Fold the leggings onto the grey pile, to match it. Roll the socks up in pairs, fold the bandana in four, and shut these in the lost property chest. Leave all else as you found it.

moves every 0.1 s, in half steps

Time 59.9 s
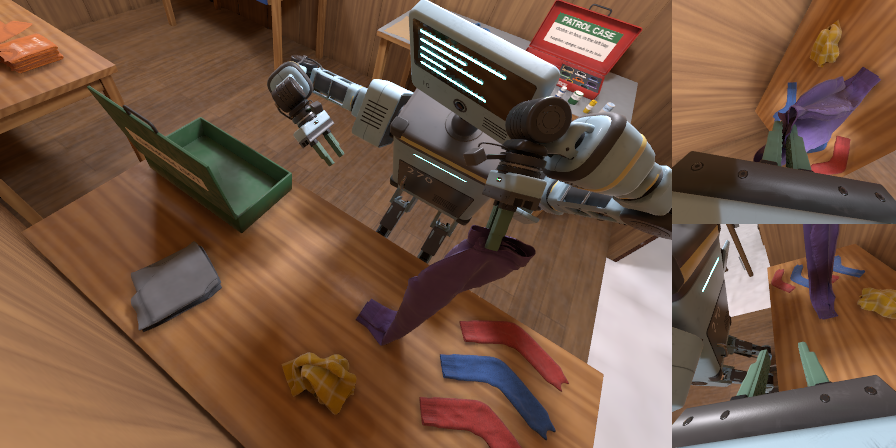C554 R515660425567557453443500418040e483654524 L579611327484576437518565574007e657596343

L523444505490514502500
L523444505490514502500e520504497
L523446502492514503500e520508494
L524450501493512504500
L527448501492512503500
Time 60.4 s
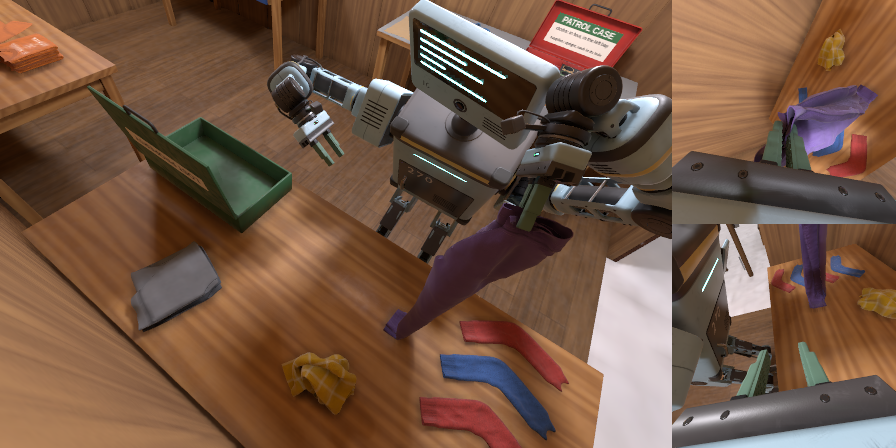C554 R515660425567558453443500418040e483653524 L585597328474570434524571566007e663596344

L527448501492514503500
L528448499492514503500
L530450498494512503500e518506498
L530452498494512503500e513508495
L530452495492514503500e514508497
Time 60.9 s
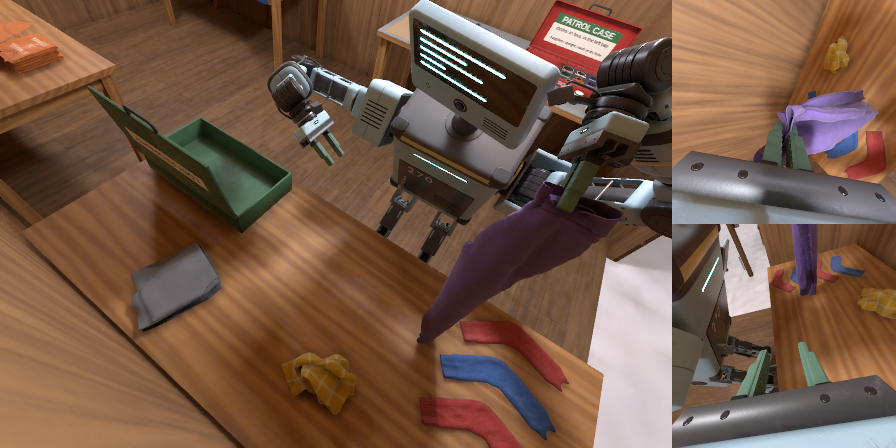C554 R515660425567557453443500418040e483653524 L593584328464565433530576558007e669596344

L530452495492514503500e517506499
L528456496493512502500e514504500
L518472498496508502500
hold
hold
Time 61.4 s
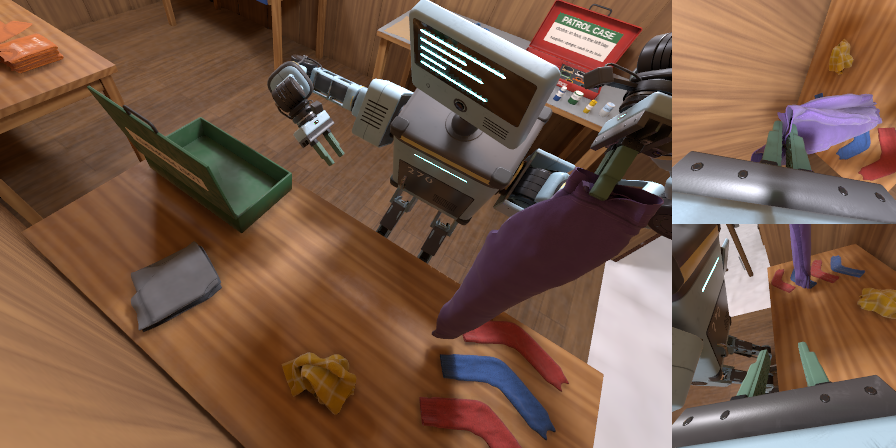C554 R515660425567558453443500418040e483653524 L598576327458562434533579552007e671597344

hold
hold
hold
hold
L500498500
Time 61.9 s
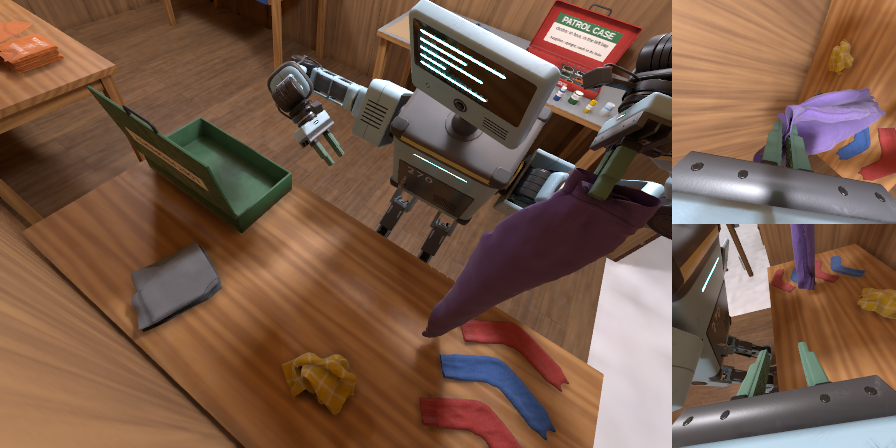C554 R515660425567558453443500418040e483653524 L598576327458562434533579552007e671597344

hold
hold
hold
hold
hold
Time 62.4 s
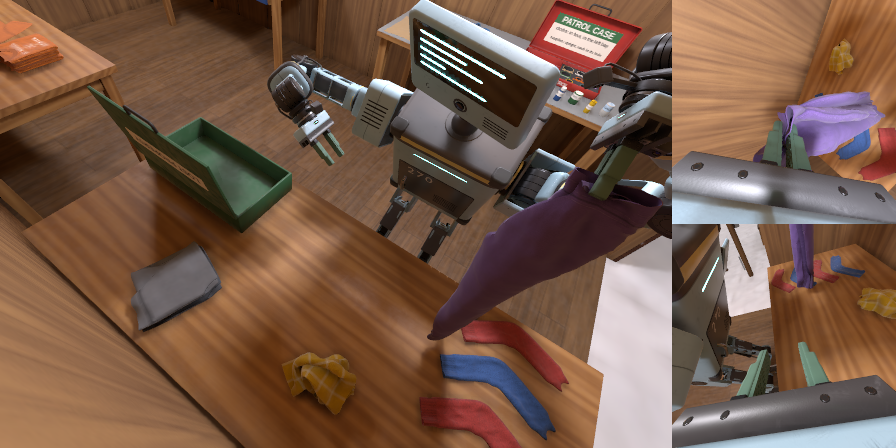C554 R515660425567558453443500418040e483653524 L598576327458562434533579552007e671597344

hold
hold
hold
hold
hold
